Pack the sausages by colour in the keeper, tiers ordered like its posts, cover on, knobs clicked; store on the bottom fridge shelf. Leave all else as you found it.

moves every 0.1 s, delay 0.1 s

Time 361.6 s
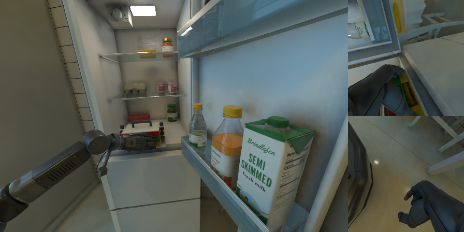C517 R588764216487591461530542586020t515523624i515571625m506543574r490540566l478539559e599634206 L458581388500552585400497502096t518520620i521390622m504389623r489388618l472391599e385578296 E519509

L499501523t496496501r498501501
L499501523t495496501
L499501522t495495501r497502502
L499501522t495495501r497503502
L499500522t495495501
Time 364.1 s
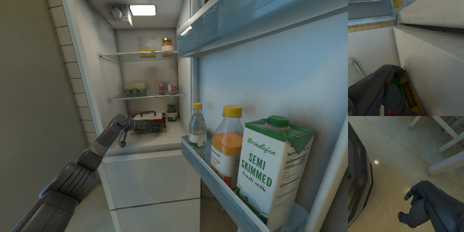C518 R588764216487591460530542586020t515523624i515571625m506543574r490540566l478539559e599634206 L458581433501552585400498503096t515517621i521390622m504389623r487389619l472391599e426570321 E519509

hold
R500496502 L499500501r499504502
R502487507 L499500494
R506476512501500500500 L500499485t497497501r500504501
R509464518502500499500 L500496473t501500500r501500499e462514485
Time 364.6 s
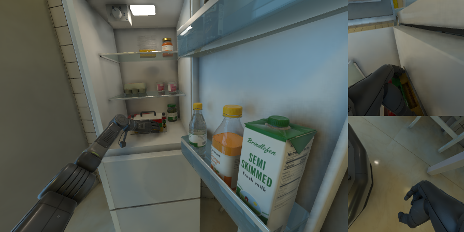C518 R588762217486591460530542586020t515523624i515571625m506543574r490540566l478539559e602632207 L458581432501552586400497502096t512515621i521390622m504389623r487392621l472391599e424572320 E519509

R509456521502500499500 L501491463t504503499r501496498e457511480
R509452523502500500500 L501486455e457506478
R509451523502500500500 L502482451r500497499
R510451524e526460507 L501480448
R510451523501499500500 L501477448
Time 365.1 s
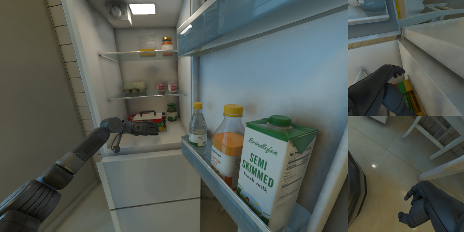C518 R593739228488593464530538587020t515523624i515571625m506543574r490540566l478539559e620613210 L458576412500552586400497502096t515516621i521390622m504389623r487389619l472391599e402576310 E519509

R510450523502498500500 L500476448
R509451522503496500500e517464487 L497478450
R510450521503492500500e514465481 L489480456500499500500
R510450519504489500500e512465480 L478483464
R510449519504488500500e509466478 L464487473500498499500
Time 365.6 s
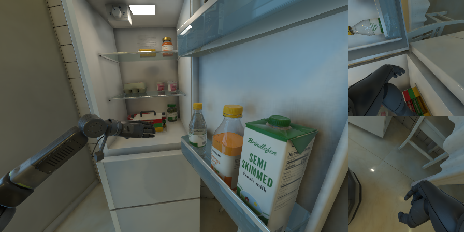C518 R599712241491594467525534591020t515523624i515571625m506543574r490540566l478539559e630592207 L457566386499551586400497501096t515516620i521390622m504389623r487389619l472391599e386572297 E519509

R509449518504487500500e506468474 L454492481499497500500
R509448519504486500500e503471473 L448492485500497500500
R510449518504486500500 L447494486500497500500
R510449518504486500500 L447493487500497500500
R510449518504486500500 L447494487499497500500
